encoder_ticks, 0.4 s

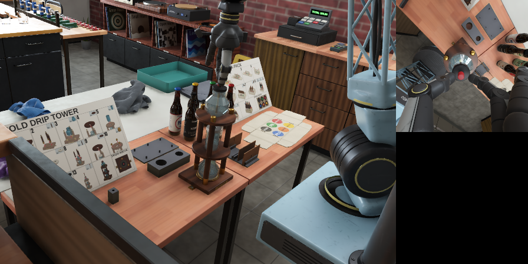R joints -39 10 -53 112 9 61 23, 583 -81 416, 2 -1 -100, 75 -66 2, 28, tips 0 -27 176, 30 119 162, 0 25 178, -30 119 162. Torso joints 505. Base. Camera -95 791 772, 58 -67 -46, -72 -69 10
1602,2162,1444,3325,2151,2741,2314,28,0,-27,176,30,119,162,0,25,178,-30,119,162,505,0,0,2048

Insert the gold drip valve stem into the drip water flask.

1590,2125,1444,3276,2115,2812,2348,50,0,-38,176,30,124,157,0,36,178,-30,124,157,505,0,0,2048
